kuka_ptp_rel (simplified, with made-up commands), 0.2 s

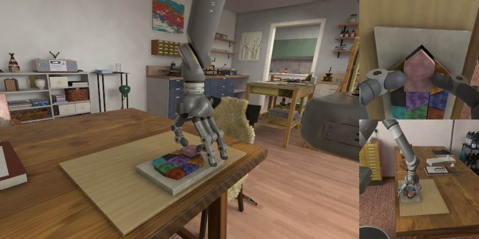R joints -59 42 -47 126 42 44 135, 452 133 818, -4 -1 -100, -99 -12 4, 37, tips 0 -32 158, 30 97 175, 0 28 160, -30 98 175. Torso joints 736. Camera 42 543 1070, 73 -63 -27, -64 -77 4

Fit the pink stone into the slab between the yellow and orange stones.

PTP_REL {A1 0.49, A2 0.48, A3 0.61, A4 -0.04, A5 0.85, A6 -0.48, A7 -0.46}
GRIP(21.7)
